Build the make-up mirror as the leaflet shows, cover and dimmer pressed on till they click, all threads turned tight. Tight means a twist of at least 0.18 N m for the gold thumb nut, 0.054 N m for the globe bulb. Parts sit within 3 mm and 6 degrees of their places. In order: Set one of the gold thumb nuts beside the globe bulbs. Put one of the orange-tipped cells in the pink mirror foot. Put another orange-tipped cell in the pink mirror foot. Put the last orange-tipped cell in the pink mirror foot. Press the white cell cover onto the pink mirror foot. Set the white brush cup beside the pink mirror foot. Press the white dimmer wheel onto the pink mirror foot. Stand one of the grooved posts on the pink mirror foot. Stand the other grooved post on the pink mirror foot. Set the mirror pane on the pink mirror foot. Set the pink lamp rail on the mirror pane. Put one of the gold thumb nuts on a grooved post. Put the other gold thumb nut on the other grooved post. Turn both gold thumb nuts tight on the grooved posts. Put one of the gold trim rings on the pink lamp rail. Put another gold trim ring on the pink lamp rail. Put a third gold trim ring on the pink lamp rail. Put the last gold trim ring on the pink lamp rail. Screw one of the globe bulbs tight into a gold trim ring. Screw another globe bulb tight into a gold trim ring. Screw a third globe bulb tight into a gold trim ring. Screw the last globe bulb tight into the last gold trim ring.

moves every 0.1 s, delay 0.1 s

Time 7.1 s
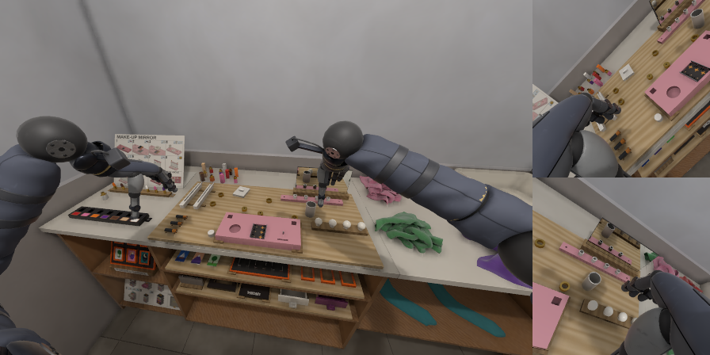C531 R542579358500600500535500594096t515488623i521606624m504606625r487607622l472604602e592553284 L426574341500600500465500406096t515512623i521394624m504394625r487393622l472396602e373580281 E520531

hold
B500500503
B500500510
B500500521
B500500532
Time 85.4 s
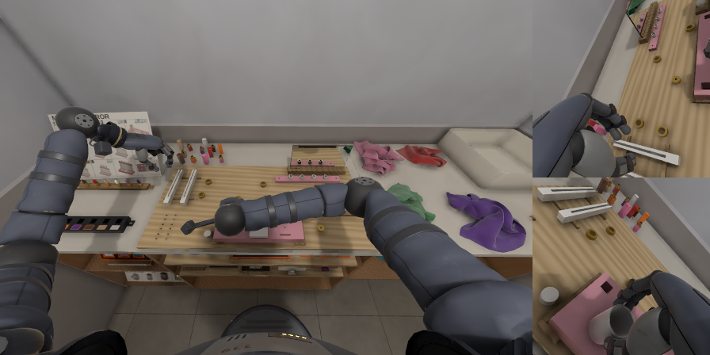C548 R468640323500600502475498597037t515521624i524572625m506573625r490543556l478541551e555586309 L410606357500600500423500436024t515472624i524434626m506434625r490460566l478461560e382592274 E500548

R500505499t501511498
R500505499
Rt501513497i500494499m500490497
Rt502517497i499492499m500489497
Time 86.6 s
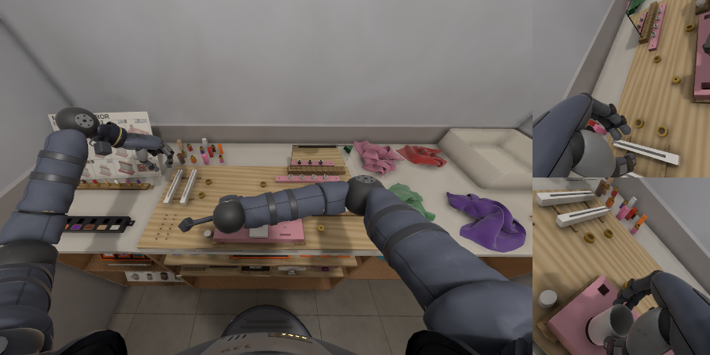C548 R468635323500600502475498597037t515521624i524572625m506573625r490543556l478541551e555585310 L410606357500600500423500436024t515472624i524434626m506434625r490460566l478461560e381592274 E500548

Rt500513498m500492498
Ri499496500
hold
Rt501512498
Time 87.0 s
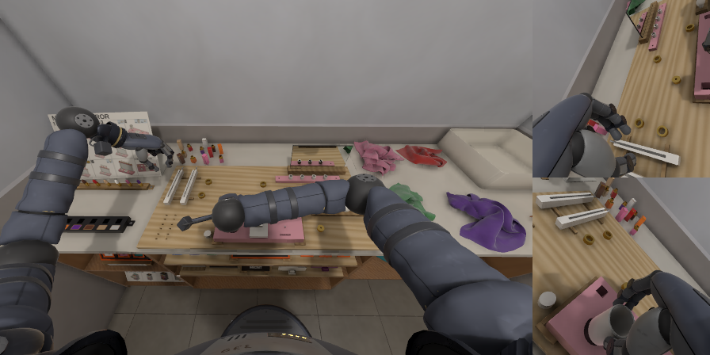C548 R468634323500600502475498597037t515521625i524572626m506573625r490543556l478541551e555584310 L410606357500600500423500436024t515472624i524434626m506434625r490460566l478461560e382592274 E500548

Rt500509498i499497499m500494498
R500503499502500500500t500507499i499498499m500495499
R500507499504500500500t500506499i500499499m500496499r500499501l500500501
R500509498505500500500t500509499i500498500m500495499r500499502
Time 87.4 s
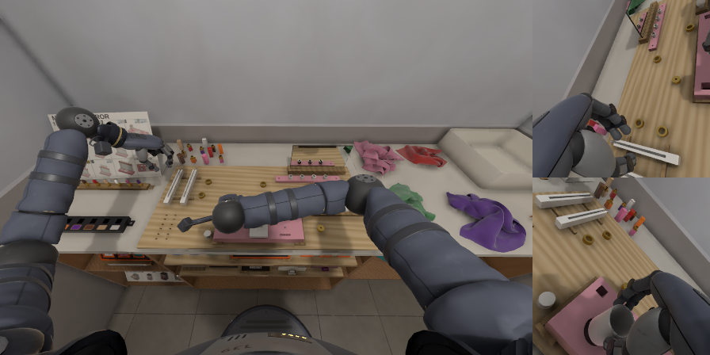C548 R468635323500600504475497597038t515520625i523573625m506573625r490543556l478541551e555584310 L410606357500600500423500436024t515472624i524434626m506434625r490460566l478461560e382592274 E500548

R500509499504500501500t501513497i500495499m500493498r500500501e499502499
R500507499503500501500t501517496i499493499m500491497
R500506500501500500500t501515497i499494499r499501499l501500499
R500505500m500491498
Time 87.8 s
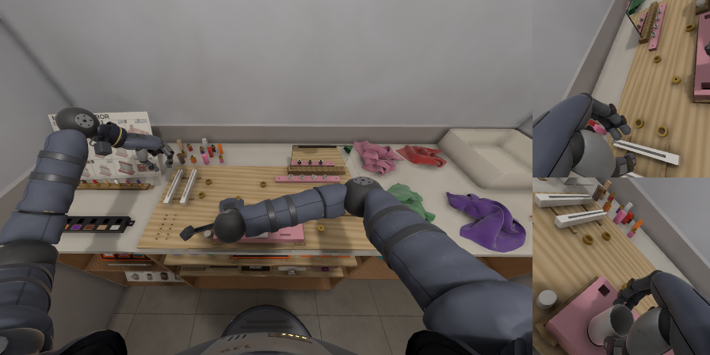C548 R468639323499600509475491596037t515521624i524572625m506573625r490543557l478541552e555586309 L410606357500600500423500436024t515472624i524434626m506434625r490460566l478461560e381592274 E500548

R500505500r500500499
hold
hold
Rt500513498m500492498
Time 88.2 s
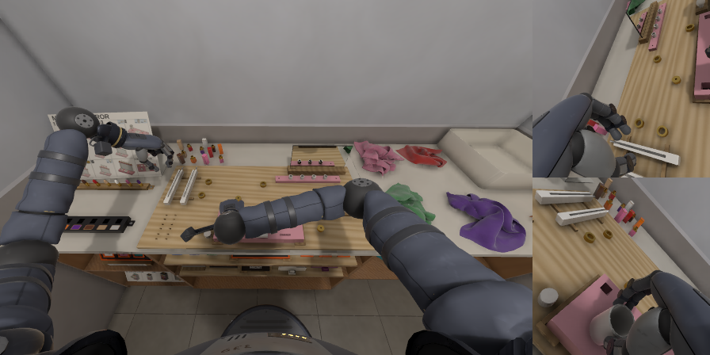C548 R468640323500600508475492596037t515521624i524572625m506573625r490543556l479541551e555587309 L410606357500600500423500436024t515472624i524434626m506434625r490460566l478461560e382592274 E500548

Rt500512498i499495500
R500500500t500511498i499496500m500493498
R500502500t500510498i499497499m500494498
R500504500t500508498i500498499m500495498
R501504500t500506499
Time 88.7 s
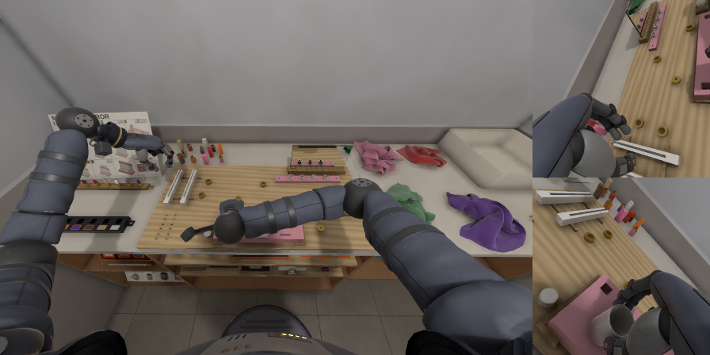C548 R468641323500600508475492596038t515520624i524572625m506573625r490543556l479541551e555587309 L410606357500600500423500436024t515472624i524434626m506434625r490460566l478461560e382592274 E500548

R501503500t500509499r500500501l500500501
R500502500t501515497i499495499m500492498
Rt502522495i499491499m500489497
Rm500488497r500500499
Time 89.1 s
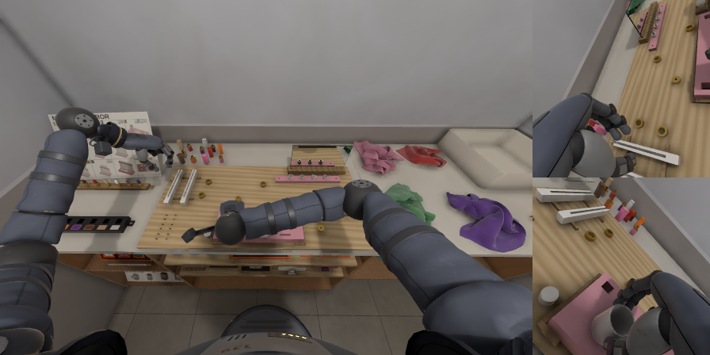C548 R468642323500600509475492596037t515521624i524572625m506573625r490543557l478541552e554588308 L410606357500600500423500436024t515472624i524434626m506434625r490460566l478461560e381592274 E500548

Rl500500499
Rt501514497i499494499m500491498 Lt500504500i500496500m500496500
Rt500505499i499498499m500497499r500500501l501500500 Lt500510500i500491500m500491500
R500500500t500499500i500501500m500501500r500500501l500500501
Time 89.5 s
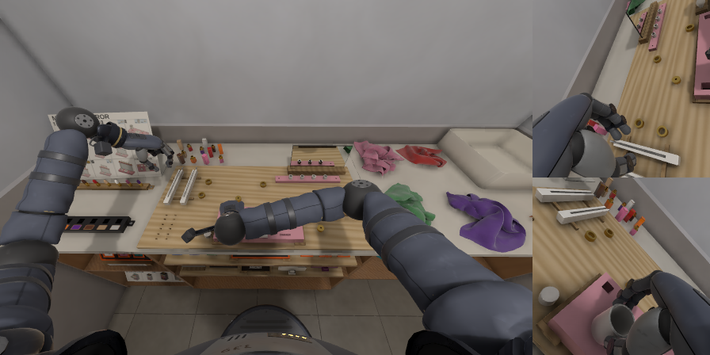C548 R468642323500600508475492596037t515521624i524572626m506573625r490543556l478541551e554588308 L410606357500600500423500436025t515473624i524433626m506433625r490460566l478461560e381592274 E500548

Rt500498500i500502500m500502500
R501498500500499500500t500497500i500503500m500503500 L501501499
R502490500t500496500i500504500m500504500 L506506494500495501500
R506481502t500494500i500507500m500506500r500498503l500500502 L512512487500488501500
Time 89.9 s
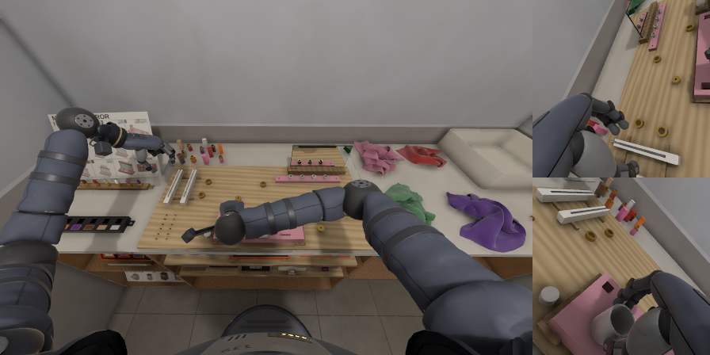C548 R468641323500600508474492596043t515518624i524575626m506577625r490543557l478541552e555587309 L411607357500600500424500435042t514482624i524425626m506425625r490460566l478461560e381593273 E500548

R524478507500497500500t500495500m500504500r500498504l501498505e527482506 L522522476500479500500
R544479513499493499500r500499503 L530531467500472500500e496524458
R557480517499491499500i499501500r500500502l500500503 L537536461500467500500e502527458
R562482518498490499500r500500502l500500502 L540537460500466500500e511530463
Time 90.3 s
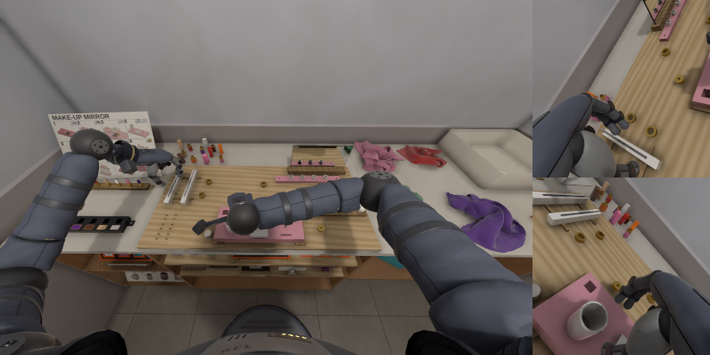C548 R481632327500600508468493594054t515513624i524581626m506581625r490541561l479539557e574578310 L421617346500600500450499414042t514482624i524425626m506425625r490460566l478461560e380602257 E500548

R562483519498490499500 L539537460500465500500e521534469
R561483519498490500500r500500502 L537537461500465500500
R560483519499490500500r500500502l501500501 L535537462500466500500
R561483519499490499500 L532535466500469501500
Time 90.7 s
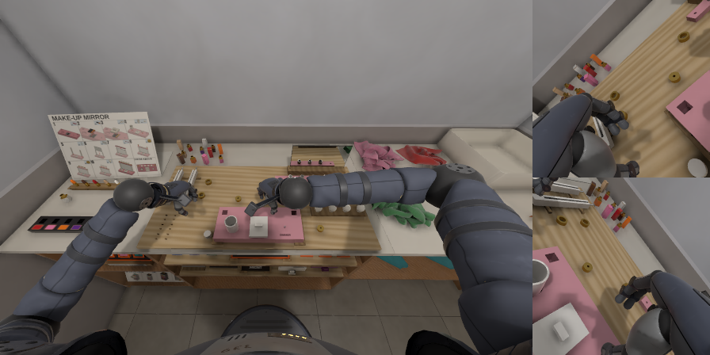C548 R504626334500600506456495589054t515513624i523582626m506581625r490541563l478540558e596570303 L435632331500600500492500400042t514482624i524425626m506425625r490460566l478461560e387614247 E500548

R561483518498490499500r500500502 L523529476500479501500
R561483519498490499500e542473462 L512523488500489501500
R560483520499490499500 L504514496
R560483520499490499500l500499500 L500505499499499500500
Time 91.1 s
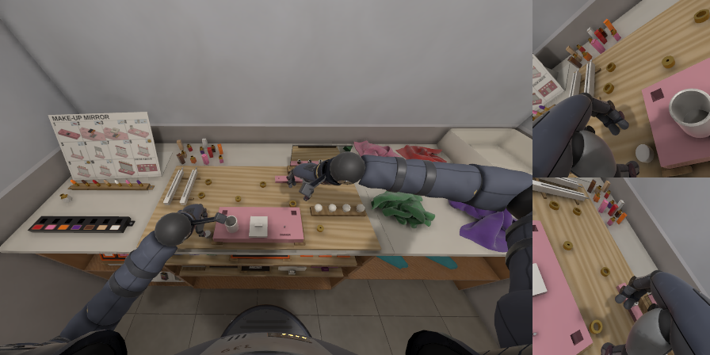C548 R533618343500600504441497581054t515513624i523582626m506581625r490541566l479540559e620557283 L445645320500600500525500403042t515482624i524425626m506425625r490460566l478461560e400625239 E500548

R561483519498490500500
R561483518498490500500 L500500500500500500500
R557484517499490500500
R551486515499491499500
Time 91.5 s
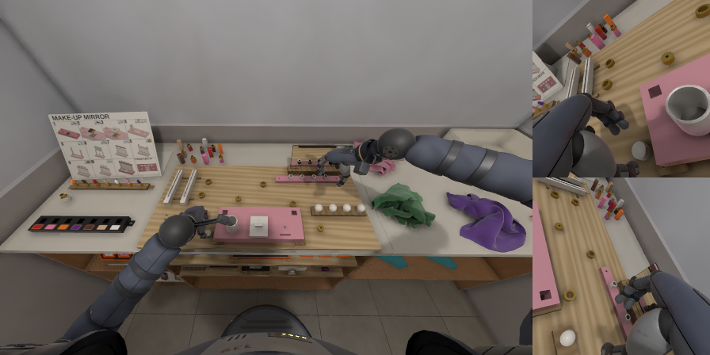C548 R556611350500600502432499573054t515513624i523582626m506581625r490541566l479539559e627554273 L445645320500600500525500403042t515482624i524425626m506425625r490460566l478461560e401625239 E500548

R540489512499493499500
R528492509499494500500
R515496505
hold
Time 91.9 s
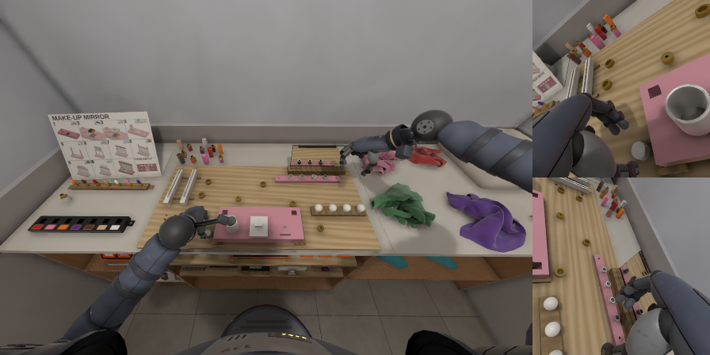C548 R575606355499600500424499565054t515513624i523582626m506581625r490541566l479539559e629554270 L445645320500600500525500403042t515482624i524425626m506425625r490460566l478461560e401625238 E500548

hold
hold
hold
L500507501
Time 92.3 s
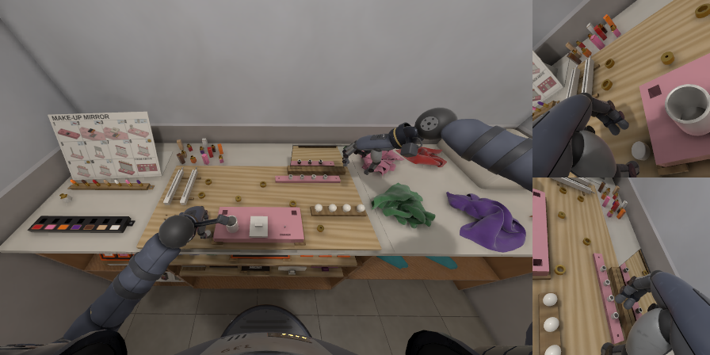C548 R576606355499600500424499565054t515513624i523582626m506581625r490541566l479539559e629554270 L445645320500600500525500403042t515482624i524425626m506425625r490460566l478461560e401625238 E500548

L500514501
L500520500
L500522500
L500519500
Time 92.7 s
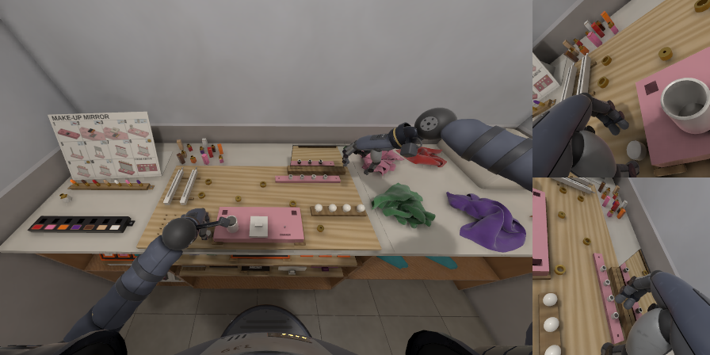C548 R575606355500600500424500565054t515513624i523582626m506581625r490541566l479539559e629554270 L445650320500600500525500403042t515482624i524425626m506425625r490460566l478461560e401625236 E500548

L500512500
L500506500
hold
hold
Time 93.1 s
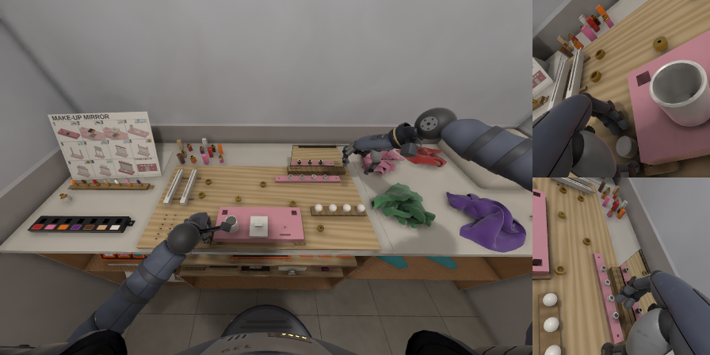C548 R575606355500600500424500565054t515513624i523582626m506581625r490541566l479539559e629554270 L445656320500600500525500403042t515482624i524425626m506425625r490460566l478461560e401625234 E500548

hold
Lt500491500i500509500m500508500
Lt500487500i500512500m500512500
Lt500491500i500508500m500508500
Lt501496499i500503499m500502499r500500499l501500499
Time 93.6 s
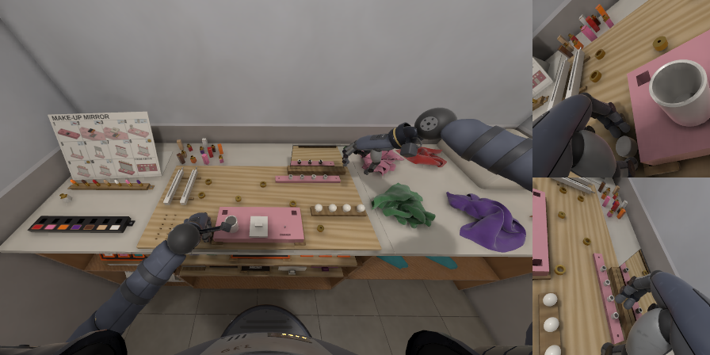C548 R575606355500600500424500565054t515513624i523582626m506581625r490541566l479539559e629554270 L445656320500600500525500403028t515475624i524432626m506432625r490460566l478461560e401625234 E500548

Lt501492498i499504499m500503499r500500497l501499498
Lt501488497i499506498m500506498l501500497
L500495500r500500497l501500497
L500485500i499507498r500500497
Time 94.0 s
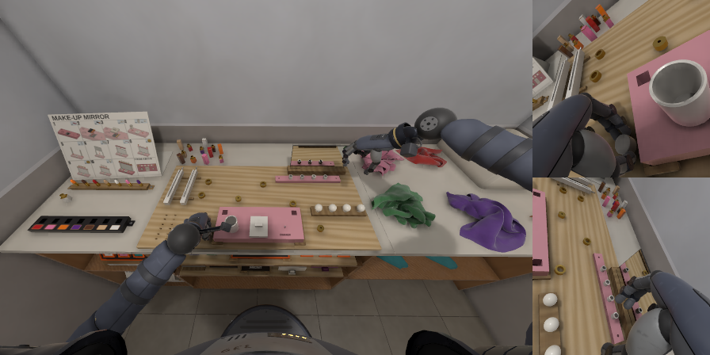C548 R575606355500600500424500565054t515513624i523582626m506581625r490541566l479539559e629554270 L445656320500600500525500403020t515470624i523436625m506435625r490460564l479461558e401625234 E500548

L501469500500503500500t501489497m500506498r500500497l500500498
L503452500500507500500r500500497l500500498e491493522
L516448501500510500500l500500498
L537459502500513500500i500505499r500499497l500499498
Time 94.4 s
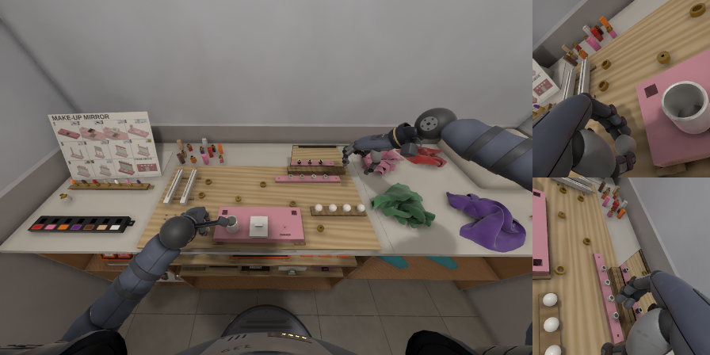C548 R575606355500600500424499565054t515513624i523582626m506581625r490541566l479539559e629554270 L445644320500600500521500402019t515470624i523437625m507436625r490460560l479461555e400624239 E500548

R501500500 L555475503499513500500
L564488504499512500500
L567497504500512500500t500493498i499504499m499503499r500499498l500499499
L567502503500511499500
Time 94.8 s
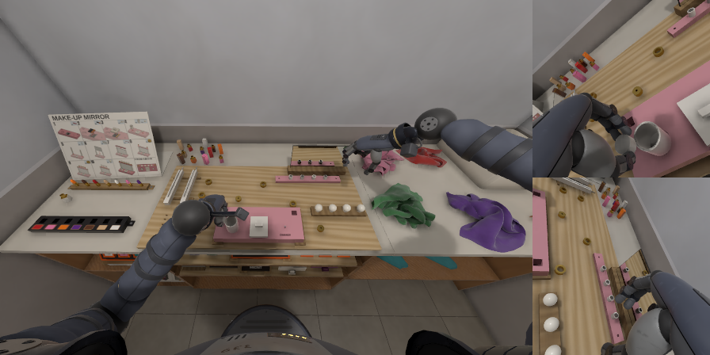C548 R576606355500600500424500565054t515513624i523582626m506581625r490541566l479539559e629554270 L469632321500600500500500400019t515470624i524437625m507435625r490459558l479460553e417628259 E500548

L565506503500511499500m500504499r500499499l500499499e542503523
L565509503500511500500t500491498r499498499l500499499e540501519
L564513503500510500500t500490497i499505498m500505498e539500514
L562517503500510499500t501489497e536499510
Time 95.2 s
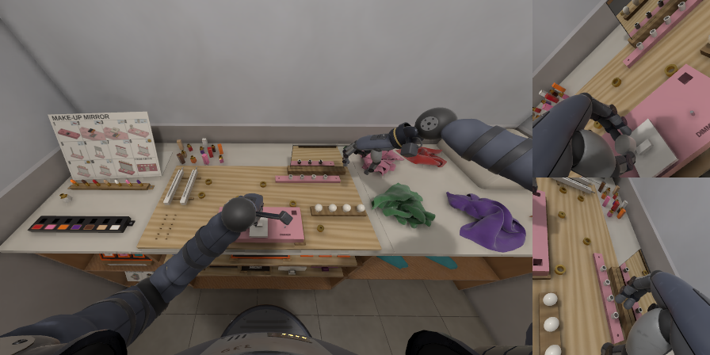C548 R576606355500600500424500565054t515513624i523582626m506581625r490541566l479539559e629554270 L494634323499600500486500401019t515470624i524437625m506435625r490458556l478458551e431628266 E500548

L549519502501508499500i499506498m500507497
L530519501501505499500t501489497i499506499m500506498
L513515500500503499500
L503508500
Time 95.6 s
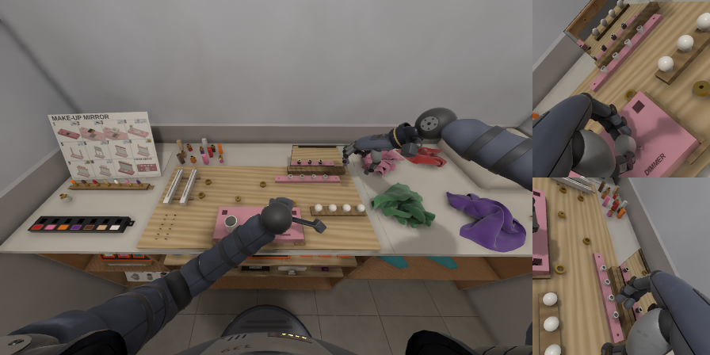C548 R575606355500600500424500565054t515513624i523582626m506581625r490541566l479539559e628554270 L516642323499600500474500403019t515470624i524437625m506436625r490457556l478458551e443628269 E500548

Lt500491498i499505499m500505498
hold
hold
L499502499499500497500t501492498i500503499m500504499
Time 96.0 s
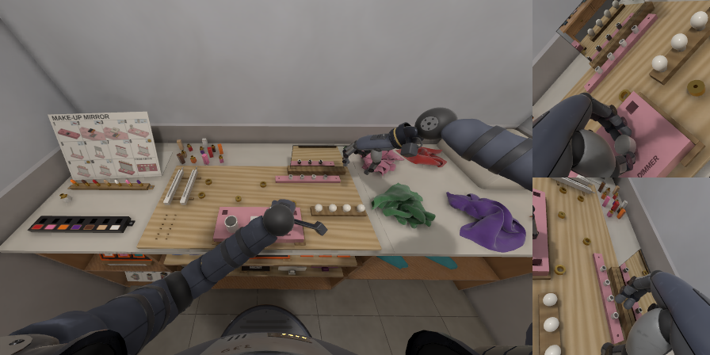C548 R576606355500600500424500565054t515513624i523582626m506581625r490541566l479539559e629554270 L516643323500600500474500404019t514470624i523437625m506436625r490457556l478458551e443628268 E500548

L498504498498500495500
L498505499
L499505500499500499500
L500506500
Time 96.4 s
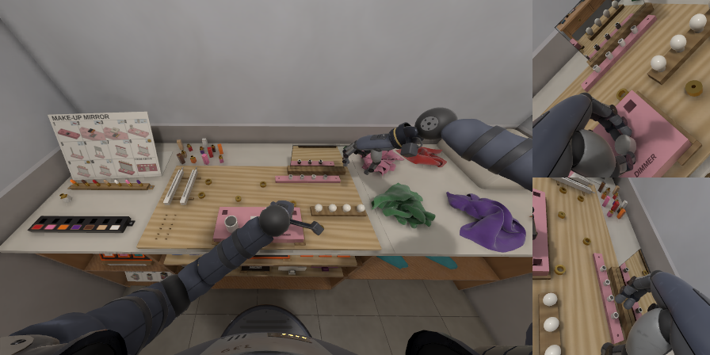C548 R576606355500600500424500565054t515513624i523582626m506581625r490541566l479539559e629554270 L516645323504600498473499404019t515470624i524437625m506435625r490457556l478458551e441629267 E500548

R500500500 L500505500
L500503500
hold
hold
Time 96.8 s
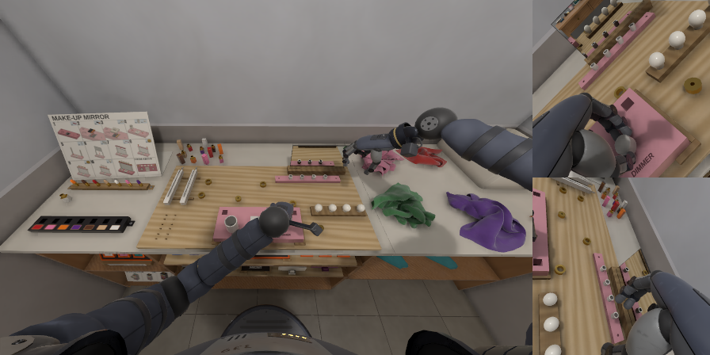C548 R575606355500600500424499565054t515513624i523582626m506581625r490541566l479539559e629554270 L516647323504600498473499404019t515470624i524437625m506435625r490457556l478458551e441629266 E500548

hold
L500502500
L500503500
hold
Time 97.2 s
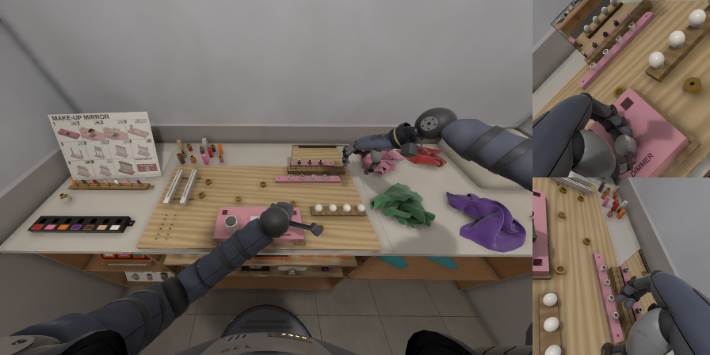C548 R575606355500600500424499565054t515513624i523582626m506581625r490541566l479539559e629554270 L516647323504600498473499404019t515470624i524437625m506435625r490457556l478458551e441629266 E500548

L499501500
hold
hold
Lt500494499
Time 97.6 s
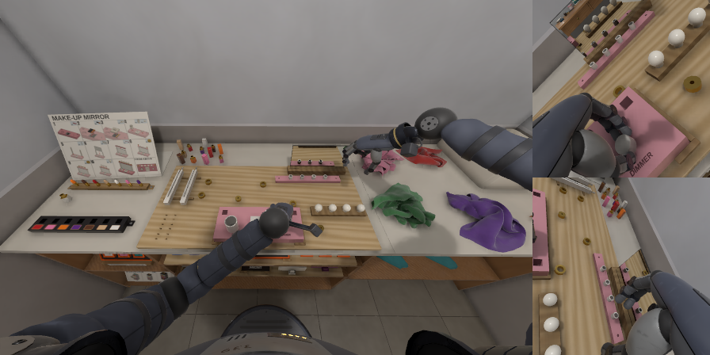C548 R575606355500600500424499565054t515513624i523582626m506581625r490541566l479539559e629554270 L516648323504600498473499404019t515470624i524437625m506435625r490457556l478458551e441629266 E500548

Lt500498500i500501500m500501500
Lt500501500i500499500m500499500
L500499500t500502500i500498500m500498500
L500494500501500501500t500503500i500496500m500496500
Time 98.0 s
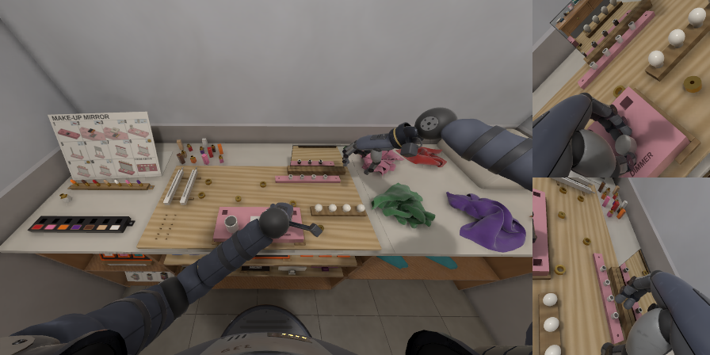C548 R575606355500600500424499565054t515513624i523582626m506581625r490541566l479539559e629554270 L516648323504600498474499404022t515472624i524436625m506435625r490457556l478458551e441629266 E500548

L500489501501500502500t500504500i500495500m500495500
L500487501502500503500i500495500m500497500r500501502l500501501
L500488501r500502504l501502503
L500493500501500501500r501503505l501502506
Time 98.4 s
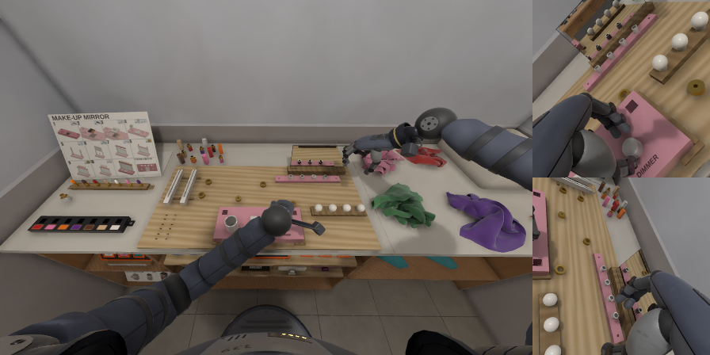C548 R575606355500600500424500565054t515513624i523582626m506581625r490541566l479539559e629554270 L516643323501600500474500404031t515476624i524430625m506430625r490458557l478459552e442629267 E500548

Lr500501506l500500504
Ll500500502
Lr500500504l500500502
Lt500496500i499505500m500504500r500500503l501501503
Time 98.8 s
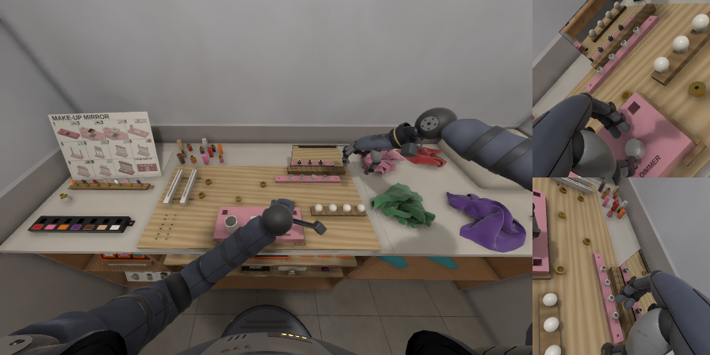C548 R575606355500600500424500565054t515513624i523582626m506581625r490541566l479539559e629554270 L516642323501600500474500404031t515476624i524430625m506430625r490460564l478460557e443628268 E500548

Lt500495500m500505500l501501503
L500499500t500495500i500506500m500505500r500500501
Lt500496500i500505500m500505500
Lt500496500i500505500m500505500
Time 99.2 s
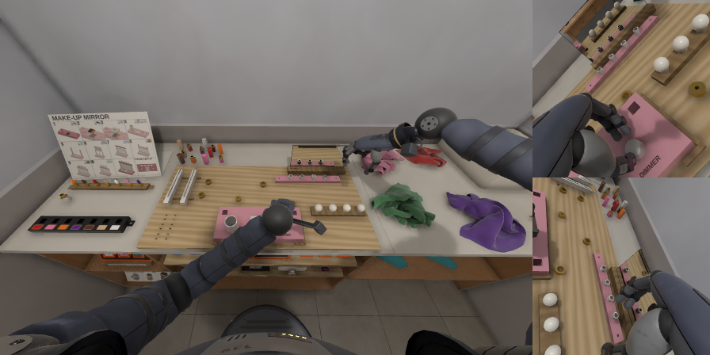C548 R575606355500600500424500565054t515513624i523582626m506581625r490541566l479539559e629554270 L516642323501600500474500404021t515471624i524436626m506435625r490460566l479461560e443628268 E500548

Lt500496500i500506500m500505500
Lt500496500i500506500m500505500
L500501500t500496500i500506500m500505500
L500503500t500495500i500506500m500505500
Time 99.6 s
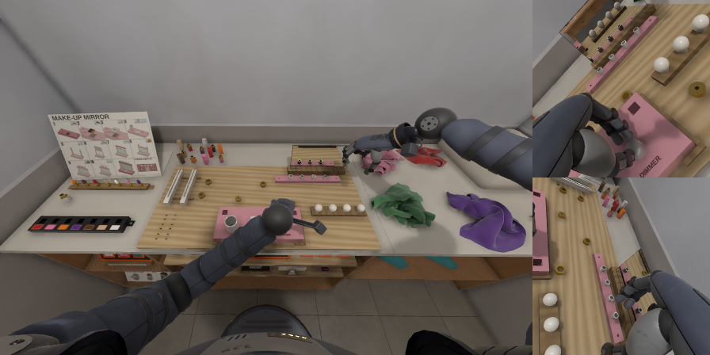C548 R575606355500600500424500565054t515513624i523582626m506581625r490541566l479539559e629554270 L516642323501600500474500404009t515466624i524443626m506442625r490460566l479461560e443628268 E500548

L500504500t500495500i500506500m500505500
L500505499t500495500m500505500
L500507499t500495500m500504500
L500508500t500499499i500502499m500501499
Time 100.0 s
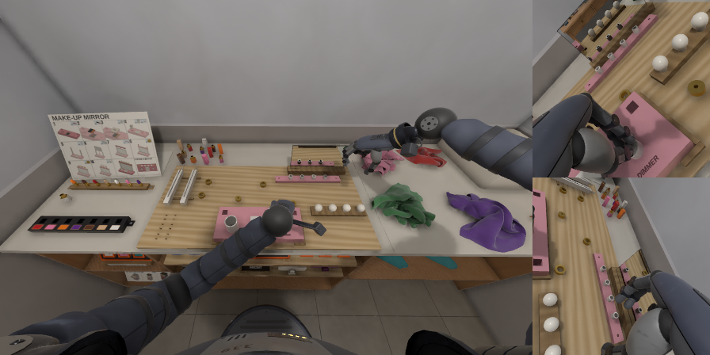C548 R575606355500600500424500565054t515513624i523582626m506581625r490541566l479539559e629554270 L516644323501600500474500404000t515460625i524449626m506448626r490460566l479461560e443629268 E500548

L499510500t502482493i497509496m499509496r500500499l500500499
L499513500t506460476i494520489m498519487r500500497l500500498
L499516501t510446457i491528482m497527480l501500497
L498518501t511449457i492528482r500500497
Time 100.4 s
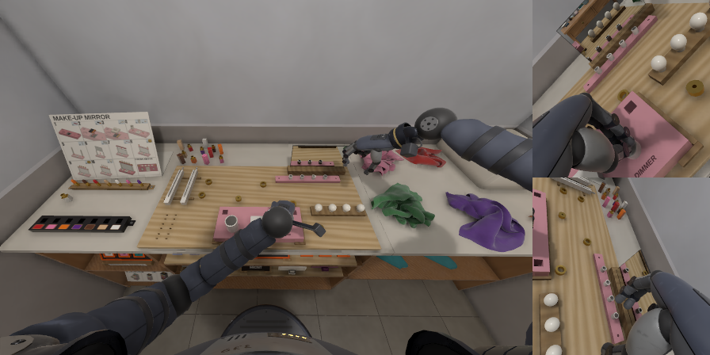C548 R576606356500600501424499565054t515513624i523582626m506581625r490541566l479539559e629554271 L517645324502600501474502404000t515455623i523452624m506454623r490460564l479461558e442629268 E500548

Lr500500497l501499497
Lt508458470i493521488m498518487r500500497
Lt505467481i495515492m499513492r500500497l500500498
Lt505470484i496512494m499511494r500499498l500499498
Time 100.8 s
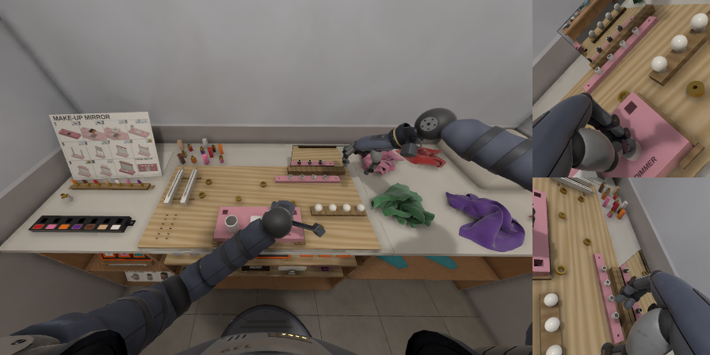C548 R576606356500600501424499565054t515513624i523582626m506581625r490541566l479539559e629554271 L517645324502600502474502404000t515455623i523454624m506454622r490460560l479460554e442629267 E500548

L498516499t504472485i496511494m499510494l500499499
L498509500t503483491i498504497m500502497r500500501l500500501
L498501500t501504499i500490501m500488501r500500503
L499496500t500520502i500477502m501479502r500501504l500501505
L499492501t500522502i500480501m500480502e501496507
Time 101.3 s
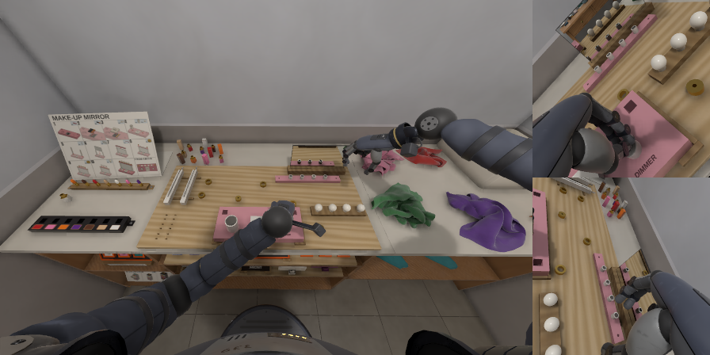C548 R575606355500600500424500565054t515513624i523582626m506581625r490541566l479539559e629554270 L516644323501600500474501404000t515456622i524447625m506447623r490459561l479460555e442629267 E500548

L500488500i499487500r500500502l500501504
L499489499r500500502l500500502
L500493499
L500498500r500500502
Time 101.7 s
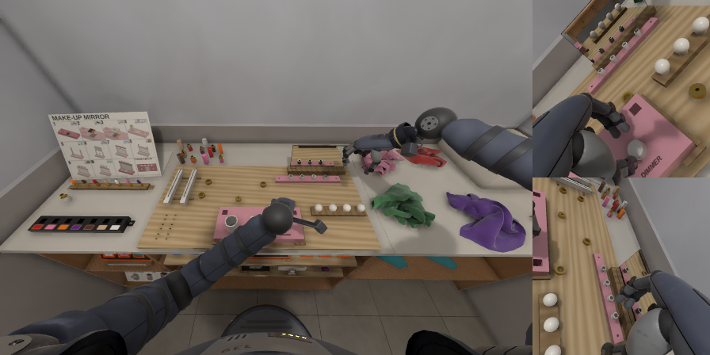C548 R575606355500600500424499565054t515513624i523582626m506581625r490541566l479539559e629554270 L516640323501600500474501404032t515477624i523430625m506430625r490460565l478461560e443628269 E500548

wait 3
L500500500
hold
hold
Re500500501 Le502504502
